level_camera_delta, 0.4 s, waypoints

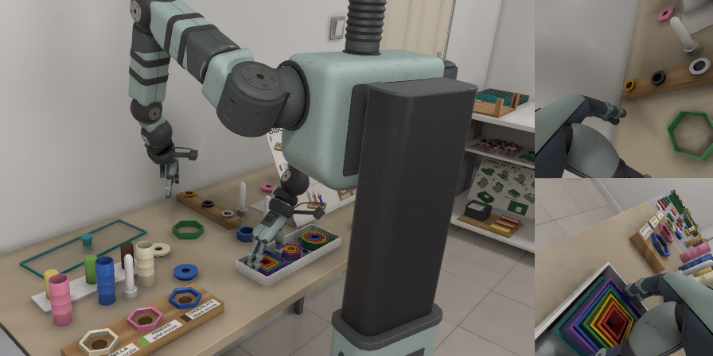R 35 652 1083, 0 100 1, -68 0 -73, 70, tips 13 0 105, 20 83 106, 5 82 105, -9 36 47. L -220 534 1228, 1 100 0, 1 0 -100, 81, tips 12 9 104, 20 -87 105, 5 -88 105, -8 -34 55. Base. Camera 681, 2 38 93, 100 -5 0

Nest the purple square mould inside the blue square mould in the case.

R500500500500500500498t499501501i500500500m500499500r500500500 L500500500500500500500t500500500i500498500m500500500r500500500 B500500500
